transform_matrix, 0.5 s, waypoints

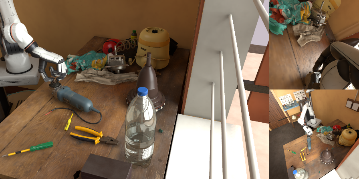R 375 -485 823, 5 -28 -96, 98 19 -1, 0, tips 24 54 155, 26 81 156, 9 61 102, -14 57 93, -31 57 82. Base. Camera 589 -1586 1511, 14 81 -56, 99 -15 3
matrix: -0.182 0.982 0.047 0.375 0.942 0.187 -0.279 -0.485 -0.283 -0.007 -0.959 0.823; gripper: 0.000; thumb: 0.024 0.054 0.155; index: 0.026 0.081 0.156; middle: 0.009 0.061 0.102; ring: -0.014 0.057 0.093; little: -0.031 0.057 0.082
base: 0.000 0.000 0.000

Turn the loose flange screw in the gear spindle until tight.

matrix: 0.070 0.997 -0.027 0.374 0.958 -0.074 -0.278 -0.486 -0.280 -0.007 -0.960 0.823; thumb: 0.024 0.058 0.153; index: 0.026 0.075 0.155; middle: 0.009 0.062 0.103; ring: -0.014 0.058 0.091; little: -0.029 0.056 0.083
